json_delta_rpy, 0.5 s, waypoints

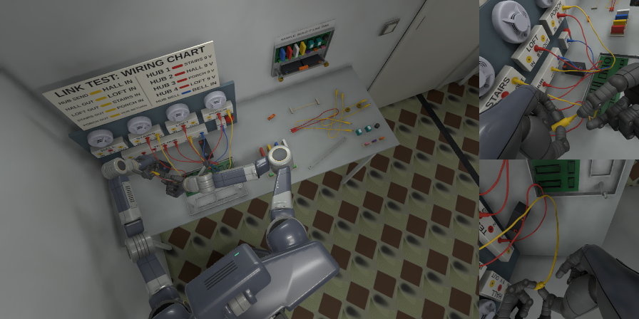R 586 27 248, 80 60 1, -15 21 -97, 16, tips 15 25 124, 15 69 125, 6 44 74, -10 40 66, -22 39 60. L 636 45 236, -26 3 -97, -55 82 17, 1, tips 18 -34 107, 19 -55 108, 7 -45 63, -10 -43 56, -22 -42 51. Base. Camera 66 -52 1474, 31 -18 -93, -57 -82 -3

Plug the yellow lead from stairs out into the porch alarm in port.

{"right": {"position": {"x": 23.5, "y": 1.1, "z": -3.2}, "rotation": {"roll": 0.0, "pitch": 0.0, "yaw": 0.1}, "thumb": {"thumb_x": 0.1, "thumb_y": -0.1, "thumb_z": -0.3}, "index": {"index_x": -0.1, "index_y": -0.3, "index_z": -0.1}, "middle": {"middle_x": -0.1, "middle_y": 0.2, "middle_z": 0.2}, "ring": {"ring_x": 0.0, "ring_y": -0.1, "ring_z": 0.3}, "little": {"little_x": 0.2, "little_y": 0.0, "little_z": -0.1}}, "left": {"position": {"x": -0.5, "y": -0.6, "z": 0.2}, "grip": 0.00, "thumb": {"thumb_x": 0.3, "thumb_y": -12.1, "thumb_z": -5.3}, "index": {"index_x": 3.5, "index_y": 13.9, "index_z": -10.8}, "middle": {"middle_x": 0.0, "middle_y": 0.7, "middle_z": -0.4}, "ring": {"ring_x": 0.3, "ring_y": 0.6, "ring_z": 0.1}, "little": {"little_x": 0.4, "little_y": 0.0, "little_z": 0.1}}}
